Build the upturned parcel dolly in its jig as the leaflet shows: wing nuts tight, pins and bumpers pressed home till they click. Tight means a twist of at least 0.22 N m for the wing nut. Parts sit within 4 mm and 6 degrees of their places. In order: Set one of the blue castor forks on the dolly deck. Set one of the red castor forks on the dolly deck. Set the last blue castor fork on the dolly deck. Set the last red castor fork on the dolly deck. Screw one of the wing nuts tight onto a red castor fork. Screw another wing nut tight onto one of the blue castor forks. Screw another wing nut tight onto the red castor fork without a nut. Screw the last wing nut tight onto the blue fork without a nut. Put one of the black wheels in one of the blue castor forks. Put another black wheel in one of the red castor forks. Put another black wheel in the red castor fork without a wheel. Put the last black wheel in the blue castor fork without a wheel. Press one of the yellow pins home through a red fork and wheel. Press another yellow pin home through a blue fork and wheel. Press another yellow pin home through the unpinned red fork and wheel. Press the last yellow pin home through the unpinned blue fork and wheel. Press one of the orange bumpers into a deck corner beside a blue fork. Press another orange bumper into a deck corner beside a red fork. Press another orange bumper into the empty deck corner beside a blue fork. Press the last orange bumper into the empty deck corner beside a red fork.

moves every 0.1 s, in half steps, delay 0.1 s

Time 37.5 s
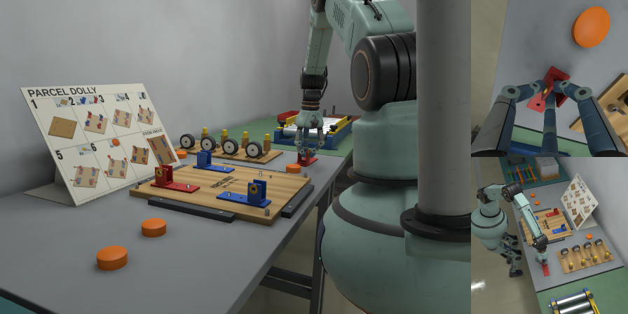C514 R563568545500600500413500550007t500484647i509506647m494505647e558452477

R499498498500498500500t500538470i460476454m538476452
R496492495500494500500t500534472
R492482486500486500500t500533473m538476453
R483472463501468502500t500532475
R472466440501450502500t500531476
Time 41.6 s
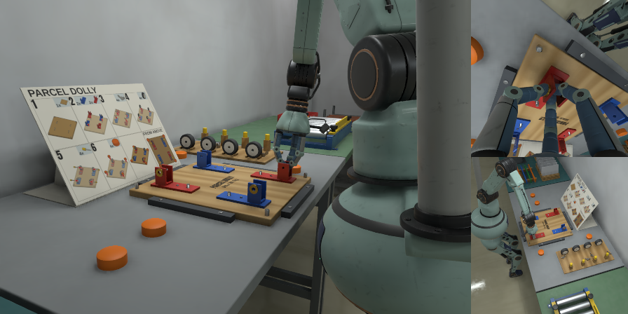C514 R537563488488599489460485410000t500492643i505506645m496506645e546426452

hold
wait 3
R500500500t500529478i464476458m536476457
R498500501t500516490i477484478m523484477
Rt500496500i501497496m499498496
R500496500t500486503i514505501m485505501
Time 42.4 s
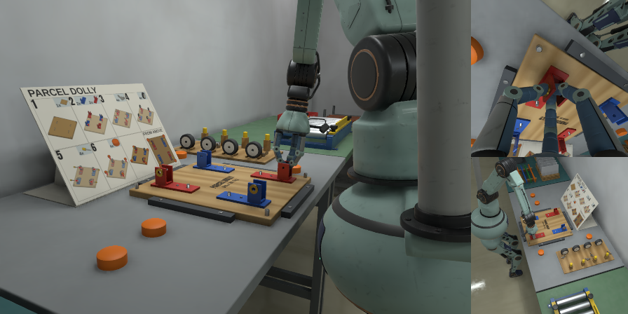C514 R537563488488599489459485410000t500491643i505506645m496506645e546426452

R500488500t500485504
R496478501t500487504i513505503m487505503
R480468502t500496501i506503501
R461464503t500499500i504502501m496502501
R438468508m498501500
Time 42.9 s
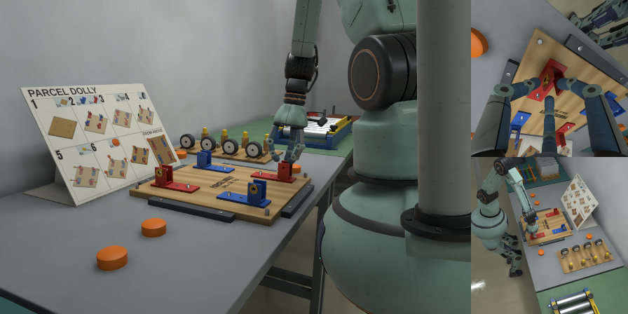C514 R535558489488599489459485410031t500475647i520511646m481511647e546424448

R419476509
R415488509
R423494508
R442498507
R464498505
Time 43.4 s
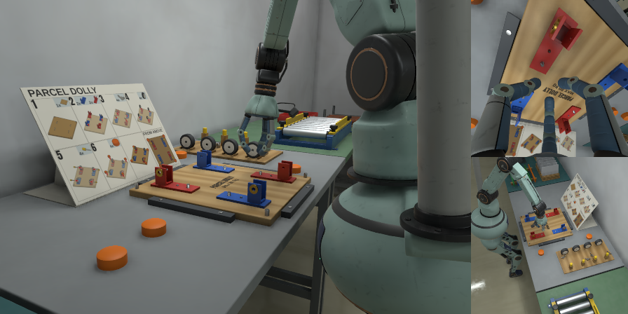C514 R514553491488599489459485410033t500476647i521512647m479512647e538424445

R484498503
hold
hold
hold
B500498500
B501495500
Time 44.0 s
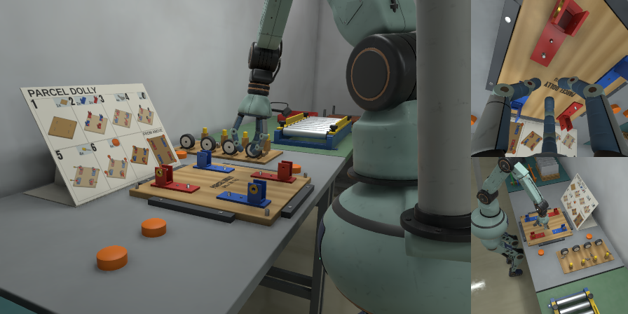C514 R511553491488599489459485410033t500476647i521512647m479512647e536425445

B501492500
B501489500
B501486500
B502482500
B502479500
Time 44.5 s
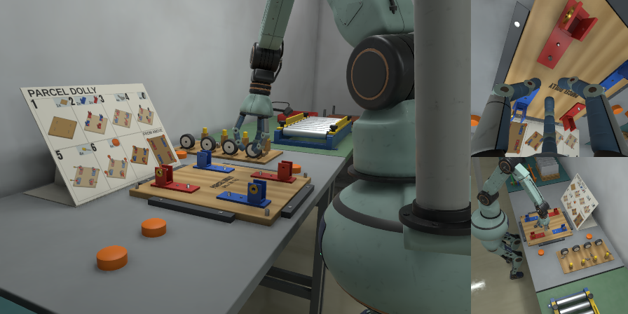C514 R513553496488599489459485410033t500476647i521512647m479512647e538425450

B503477500
B503475500
B503472500
B503469500
B504467500
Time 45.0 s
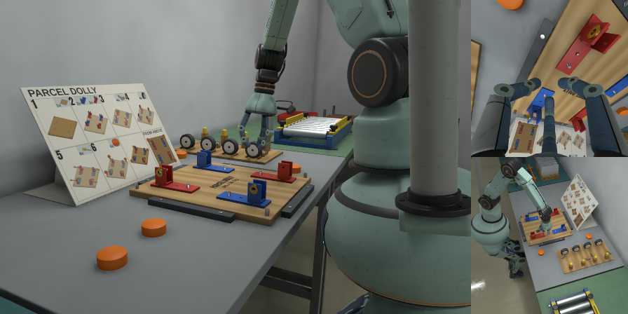C514 R517553508488599489459485410033t500476647i521512647m479512647e542425462

B504466500
B504464500
B504463500
B504462500
B504462500
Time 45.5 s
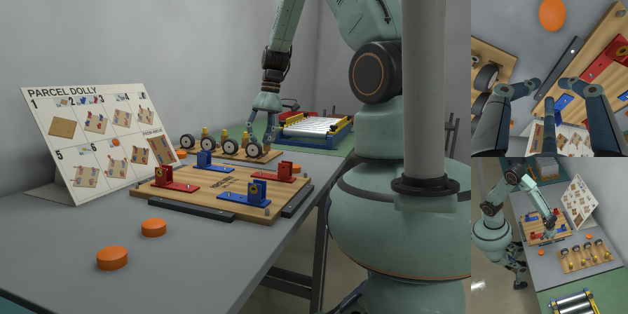C514 R523553526488599489459485410033t500476647i521512647m479512647e549425480

B504461500
B504461500
B504461500
B505462500
B505462501
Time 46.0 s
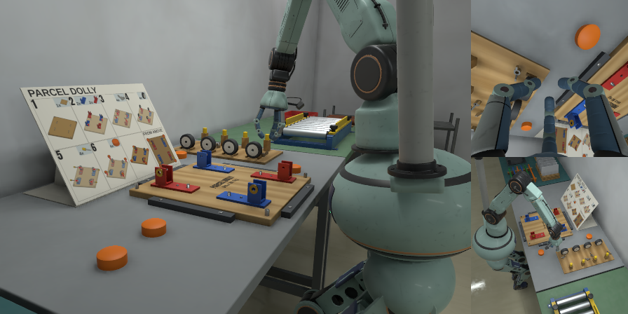C514 R531553546488599489459485410033t500476647i521512647m479512647e556425500

B504464501
B503464500
B503465500
B504467500
B504470500
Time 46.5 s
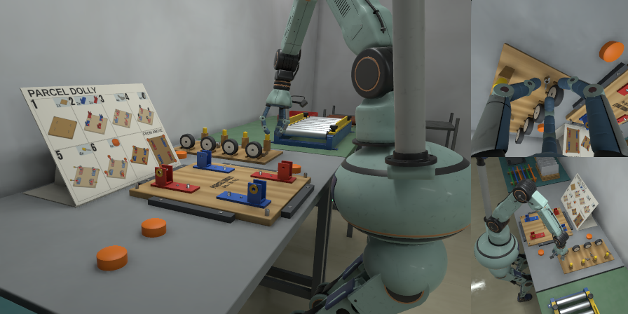C514 R537553565488599489460485410033t500476647i521512647m479512647e562425519

B503473500
B503475500
B502477500
B502480500
B502483500
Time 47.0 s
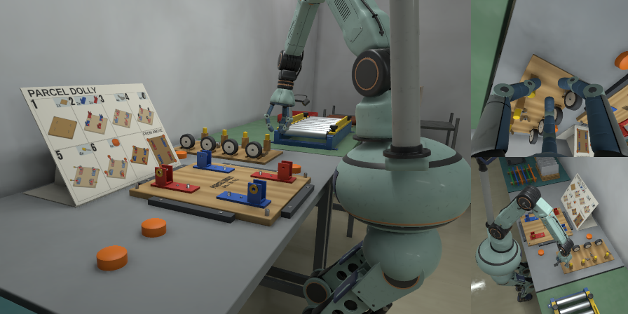C514 R542553579488599489460485410033t500476647i521512647m479512647e567425533

B502486500
B501489500
B501492500
B500495500
hold
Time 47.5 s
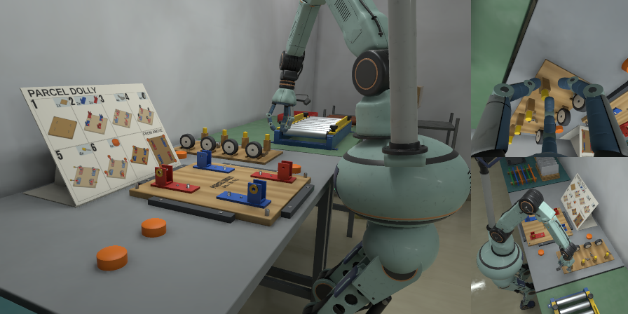C514 R544553586488599489460485410033t500476647i521512647m479512647e570425540

hold
R487498500499508498500
R472498504499516496500
R448498507498530494500
R426496510500544492500
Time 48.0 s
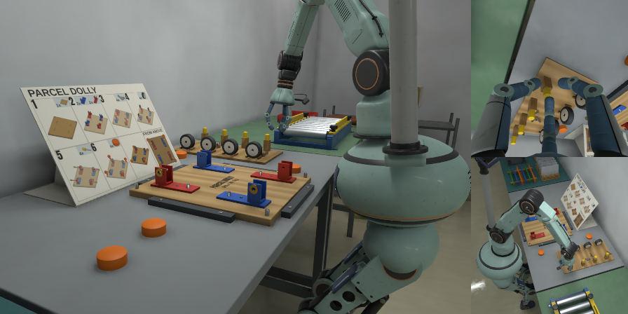C514 R542553587489599489454485412033t500476647i521512647m479512647e569425540

R405496510500554492500
R391496512500562492500
R386494515499568490500
R388494515500568492500
R389494512502568493500
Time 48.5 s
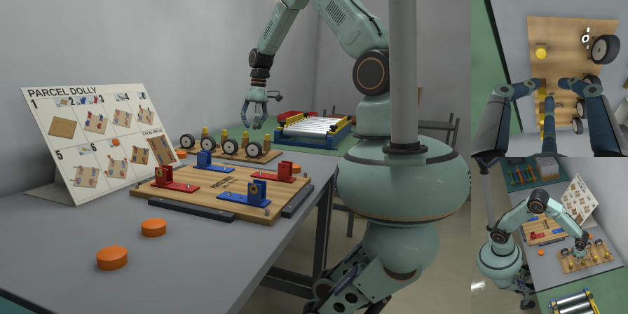C514 R516551590494600493416491447033t500476647i521512647m479512647e557431540

R389496512502568493500
R403508510502564493500
R417524510503562495500
R440538508503554497500
R464546505503540497500
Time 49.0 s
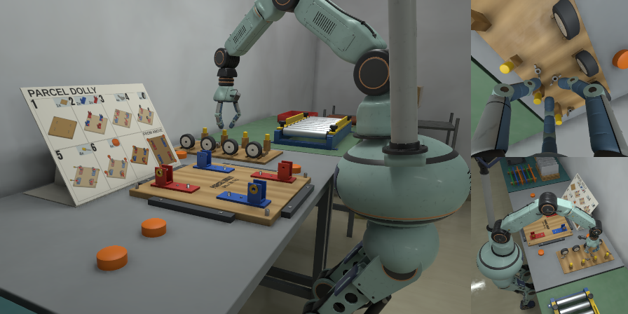C514 R488553593499600498400499506033t500476647i521512647m479512647e542445542

R484542503502526499500
R496532501502512499500
R502516499
R500506500501502502500
R500500500
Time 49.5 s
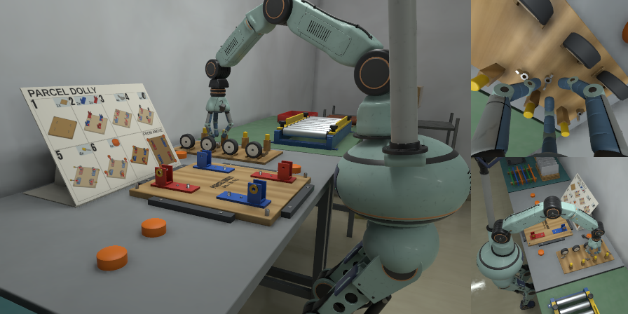C514 R484562593501600500404501527033t500476647i521512647m479512647e537452544

R500500500500500500500
hold
hold
hold
R502504501500498500500
R502508501500496500500
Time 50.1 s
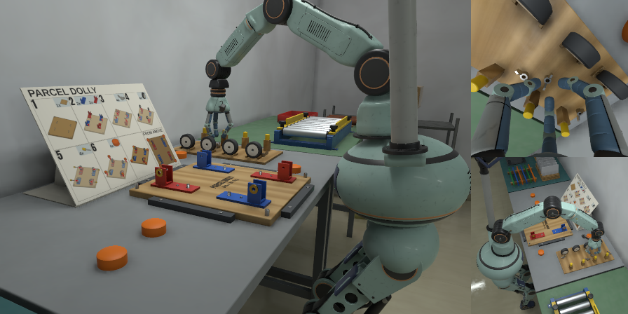C514 R484562593500600500404500527033t500476647i521512647m479512647e537452544

R503516503500494500500
R503522503500494500500
R503526503500494500500
R501526502t500506500i495497500m505498500
R501526502500498500500
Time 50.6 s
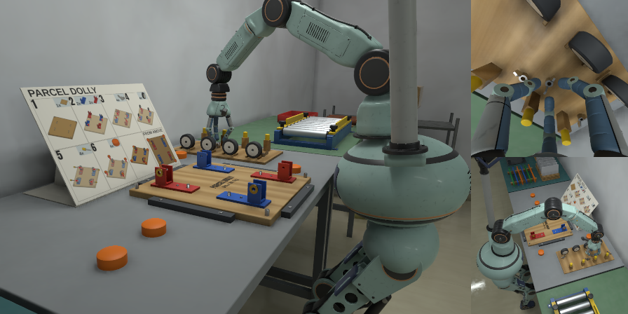C514 R484567594500600500403500522033t500476647i521512647m479512647e537455545

R500522500t500506500i495497500m505497500
R500516500t500506500i495497500m505497500
R500508500t500506500i495497500m505497500
R500504500t500506500i495497500m505497500
Rt500500499i499499499m505497499
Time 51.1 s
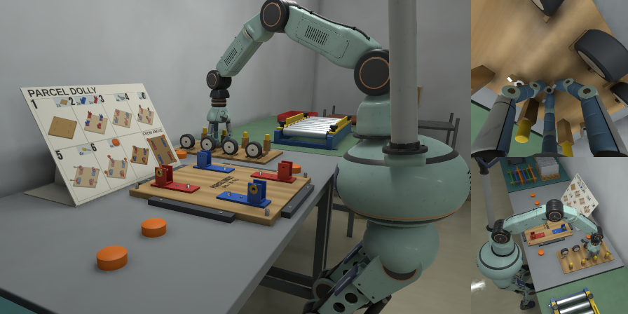C514 R484572594500600500402500521017t500484647i515508647m486509647e536458547

Rt500500499m506496499
Rt500502499i498498499m502498499
Rt500507498i494496498m504496497
Rt500511496i490494496m508494495
Rt500509496i492495496m508494495
Ri493494496
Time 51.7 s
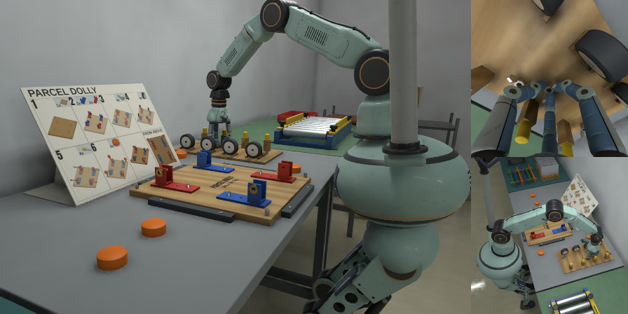C514 R484572594500600500402500521012t500486647i511507647m489508647e535458547

R500498500
R500486500t500509496m508493495
R501470498500496500500i492494495
R502448491500488500500
R502434479500478500500
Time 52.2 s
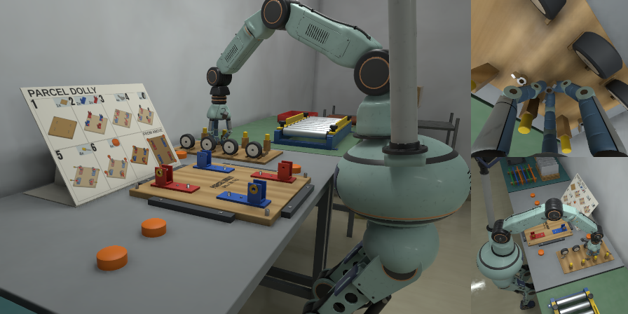C514 R485568594500600500402500519011t500486647i511507646m489508647e536456546

R505436455500462500500i492493495
R508450429499446498500m509492495
R510470401499436498500t500510496i491492495
R513488381499430498500t500511495i491492494m510491494
R515498376498426501500
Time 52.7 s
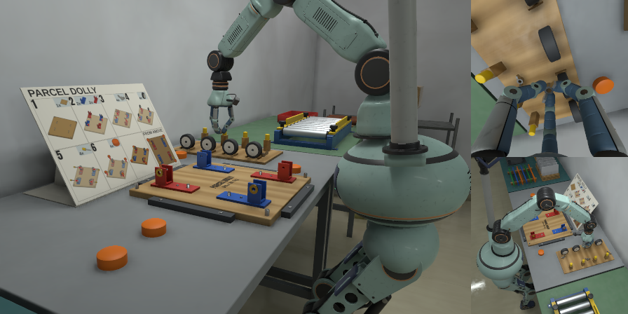C514 R487555575500600501404500474011t500486647i511507646m489507647e541440535

R521502373498424501500
R528506377499426498500
R537510380499428498500
R547514384498428499500
R556516385498426499500
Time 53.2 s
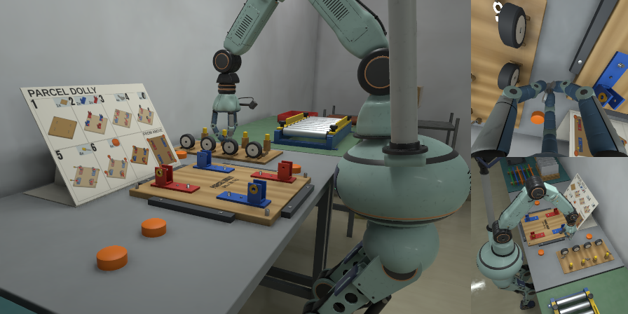C514 R494556542500600501444501417011t500486647i511507646m489507647e545428519

R560516386498424501500
R561516388498426501500
R561518388499428498500
R559518389499428498500
R552516401498434499500
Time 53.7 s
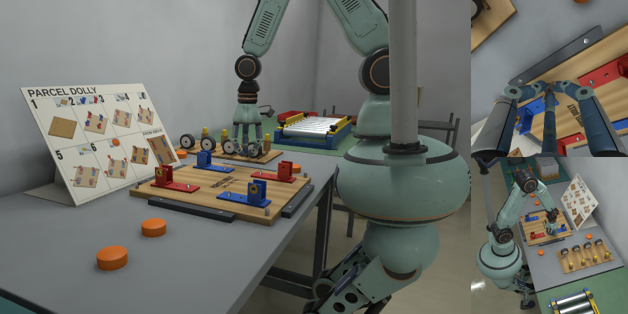C514 R511561511500600501511501401011t500486647i511507646m489507647e549421506

R546514415498444499500
R534510440498460501500
R520506463498476501500i492491495m509491494
R509504483
hold
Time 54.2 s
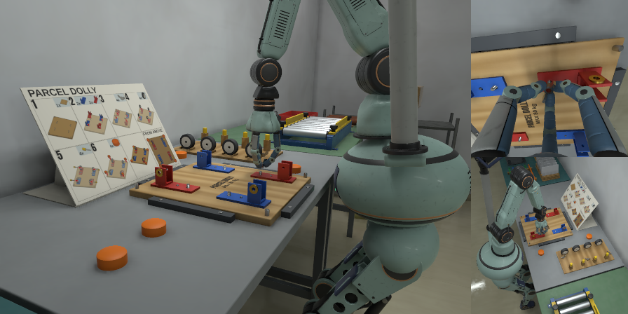C514 R521564493500600500549500413011t500486647i511506646m489507647e550419498

R498500501500500500500
hold
R500500500
hold
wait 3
R499502498502504501500
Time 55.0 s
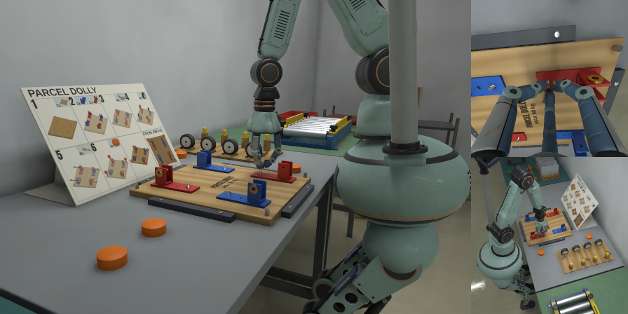C514 R521564493500600500549500413011t500485647i511506646m489507647e550419497

R499504498505506503500
R499504498505506503500
R499506498503506503500m508490495
R499508498
R499510498500500500500
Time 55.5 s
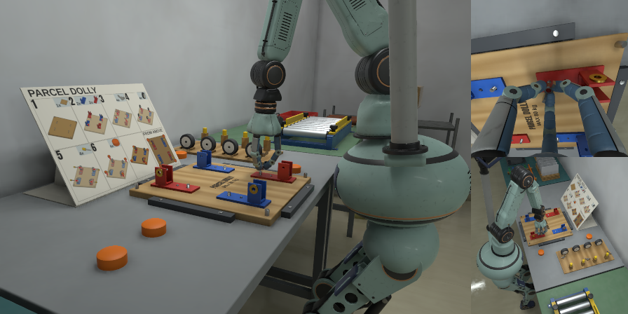C514 R520565493497600503545504411011t500485647i511506646m489507647e549420496

R498512501
R498512501
R500510500
R502508499
R500500500
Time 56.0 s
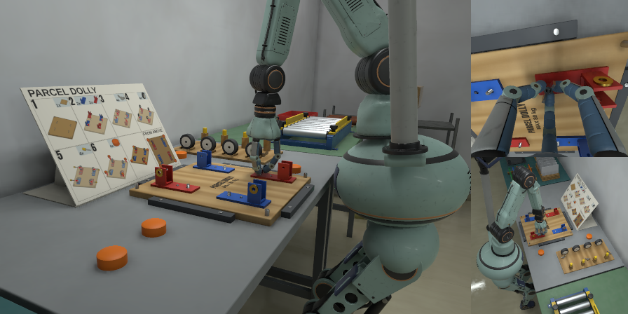C514 R520568493498600503545504411011t500485647i511506646m489506647e546422496

hold
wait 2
R501500502i493492495m508491494
hold
R500500500500522500500
R498500501500564500500
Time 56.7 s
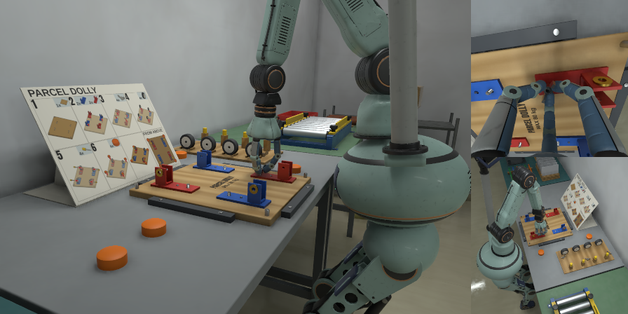C514 R520568493498600503543504410011t500485647i511506646m488507647e546422496

R496500501500598500500t499510495i495494496m507491495
R496500501499612498500t499509496i496495497m506492496
R496502501499614498500t499510495i494494496m506490495
R498502501500614500500t499511495i492494495m507489494
R498500501498590501500t500506497i496497497m504494497
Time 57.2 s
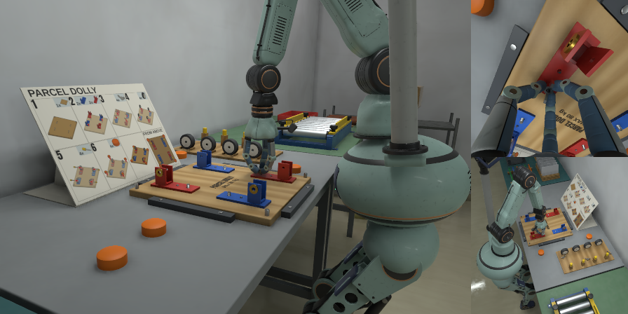C514 R520568493502600504454504411011t500486647i512505646m490508647e545422496

R501496502495548504500t500501500i499500500m500499500
R502494501495512504500t500498500i502501500m498501500
R501492496497500503500t500496500i503502500m496501500
R501490489t500491499i508505499m491503499
R504492484t500482498i514509500m484507499
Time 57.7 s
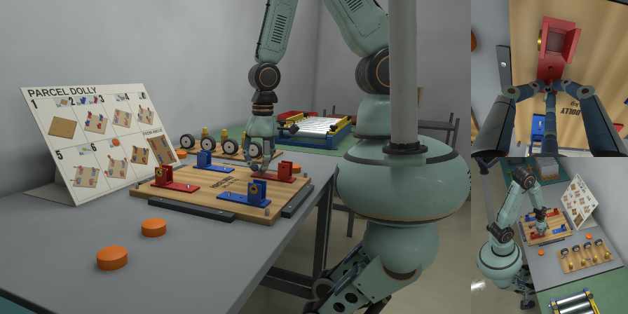C514 R520566492500600500429500430017t500482647i514506646m487510647e547422497

R504496478t500487499m487506500
R500498471t500494500
R490500467
R477502465m499500500
R463502473i500501500
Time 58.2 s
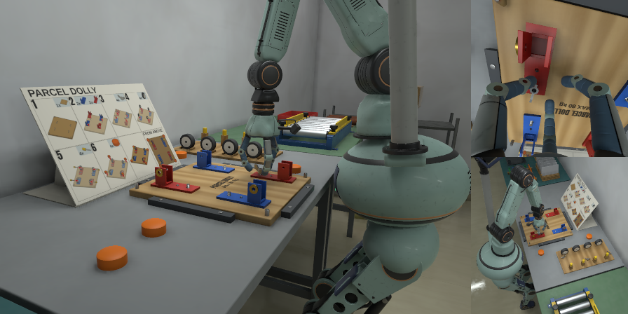C514 R519565485500600500429500430047t500467647i527515646m473516647e547421494

R456500492
R467494510t500504499
R498484521
R515486531t500504499
R514504546
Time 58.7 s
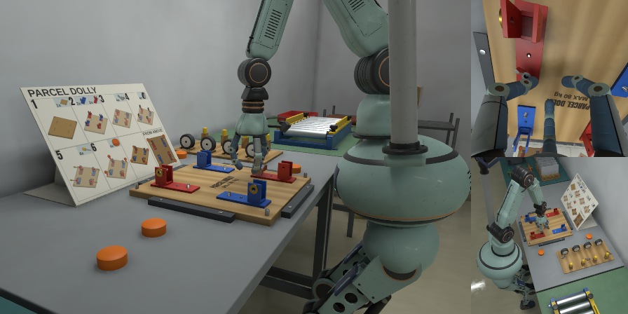C514 R513564486500600500429500430045t500470646i527515646m473516647e546422493

R512518540t500499500
R522512512
R530504483
R523500466
R507500460
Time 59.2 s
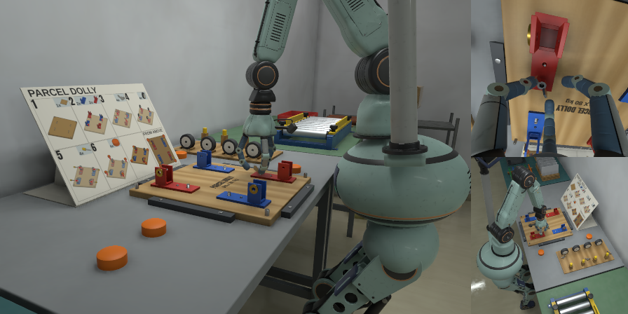C514 R519566489500600500429500430046t500469646i527515646m473515647e547421496

R482500461
R467500472
R458500494
R468494512
R498484521t500504499
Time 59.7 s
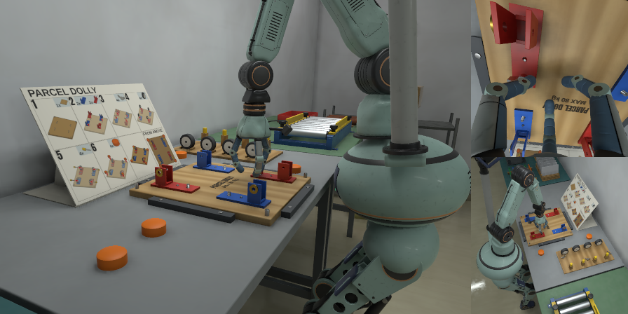C514 R512566483500600500429500430048t500467647i527516646m473515647e545423492

R517486530t500503500
R514504546
R511516538t500499500
R522512512
R528504483
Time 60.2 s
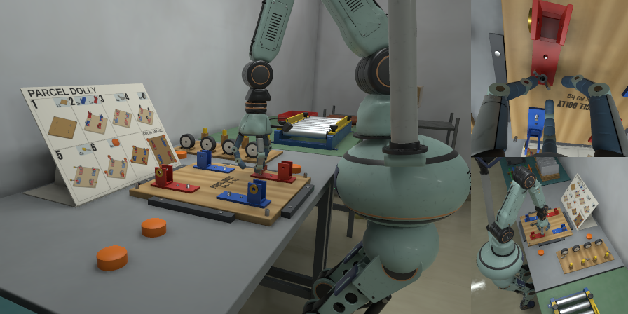C514 R515566492500600499429500430045t500470646i527516646m473515647e546422497

R523500464t500499500
R507500460
R484500461
R467502472t500502500
R458500494
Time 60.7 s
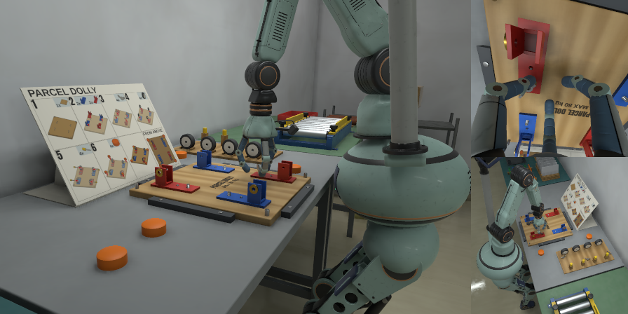C514 R517566483500600500429500430048t500466647i527516646m473515647e546422492

R468494512t500504499
R498484521t500505499
R515486531t500504499
R514504546
R512516540t500499500
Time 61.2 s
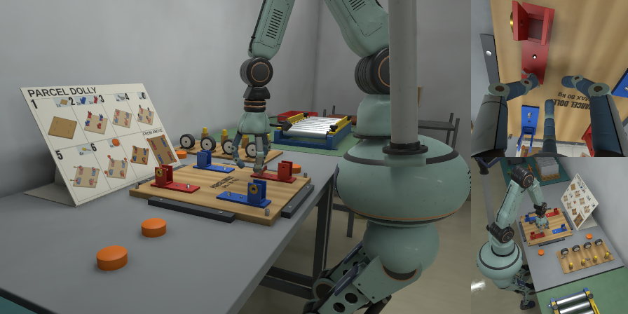C514 R514564488500600500429500430045t500471646i527516646m473515647e547421494

R522512512
R528504483
R523500466t500499500
R507500460
R484500461
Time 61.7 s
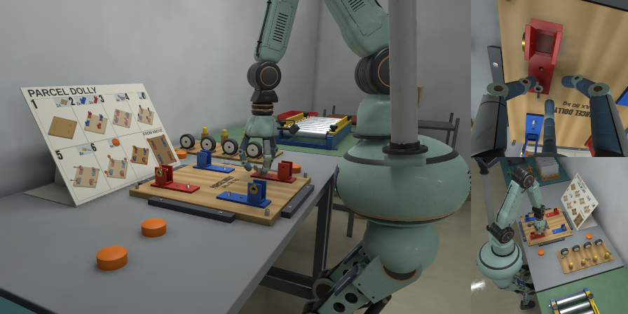C514 R519566487500600500429500430047t500468646i527516646m473515647e547421495

R467500472t500502500
R457500494
R468494512t500504500
R498484521
R515486531t500503499
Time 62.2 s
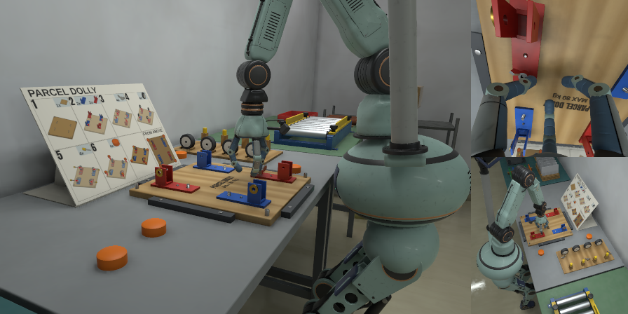C514 R512565484500600500429500430046t500469647i527516646m473515647e545423493

R514504546
R511518538t500499500
R522514512
R528504483
R523498466t500499500
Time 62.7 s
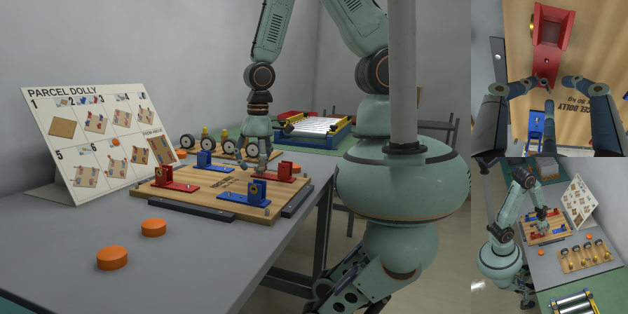C514 R517566491500600500429500430046t500470647i527516646m473515647e546422497

R507500460
R484500461
R467500472
R458500494t500503499
R468494512t500504499
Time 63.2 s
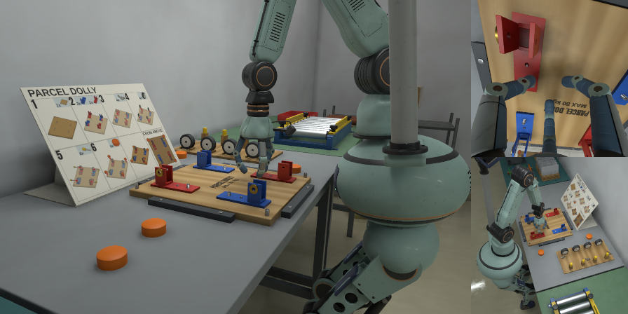C514 R515566483500600500429500430048t500466647i527516646m473515647e545422492

R496484522t500505499
R515486531
R514504546t500501500
R511516538t500499500
R524512510
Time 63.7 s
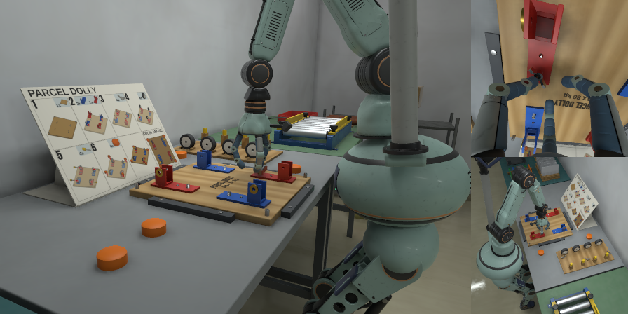C514 R514565491500600500429500430045t500471646i527516646m473515647e546422496

R530504483t500498500
R521500467
R505500461
R484500461t500501500
R467500472t500502500
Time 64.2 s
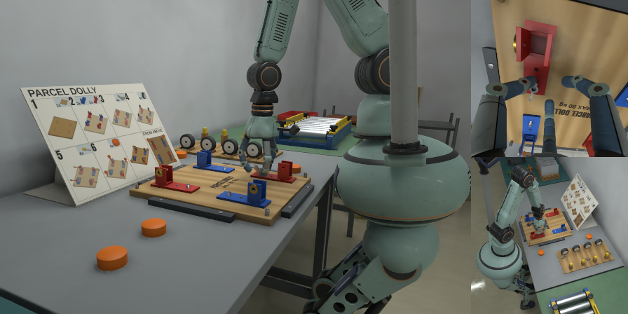C514 R518566485500600500429500430048t500467647i527516646m473515647e546422494

R458500494t500503500
R462500507t500505499
R479500508t500505499
Rt500504499
Rt500502500
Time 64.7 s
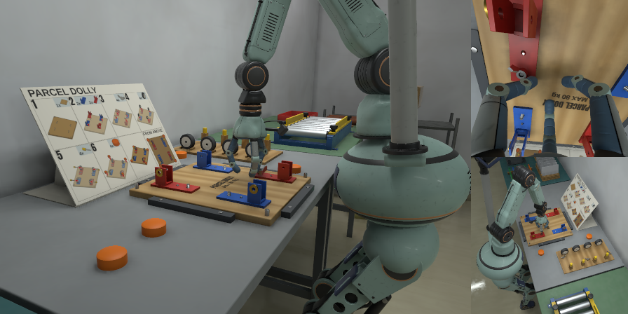C514 R511566484500600500429500430045t500470646i527516646m473515647e544423492

hold
R506496505
R519486513t500499500
R525488528
R515506544t500497501
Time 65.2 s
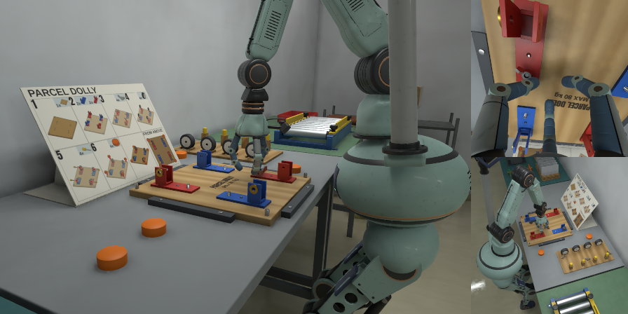C514 R513564486500600500429500430044t500472646i527516646m473515647e546422493

R510518539
R522512512t500498500
R528502483t500499500
R521500465
R507500460
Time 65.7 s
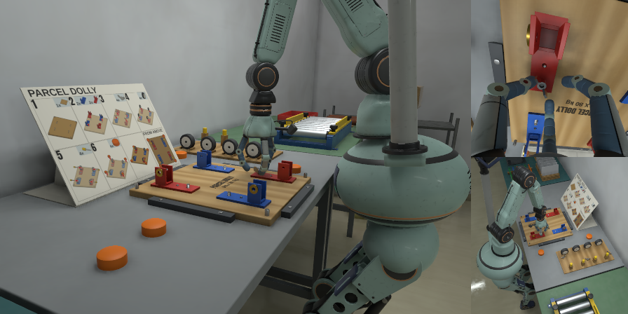C514 R518567489500600500429500430047t500468647i527516646m473515647e546422496

R484500461
R467500472t500502499
R458500494t500503499
R469496514t500504499
R498484521t500505499
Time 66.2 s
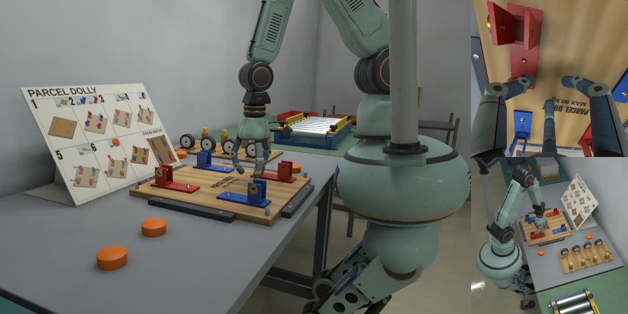C514 R513567483500600500429500430048t500466647i527516646m473515647e544423492

R515484531t500504499
R514504546
R512518540t500499500
R522512512
R528502483
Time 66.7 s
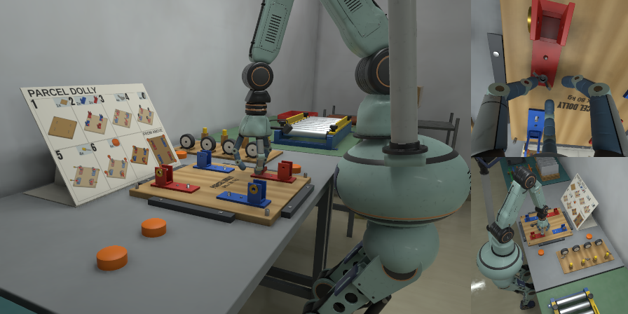C514 R515567492500600499429500430045t500470646i527516646m473515647e545422497

R521500465t500499500
R506500458
R484500461
R467502474t500502500
R459502496
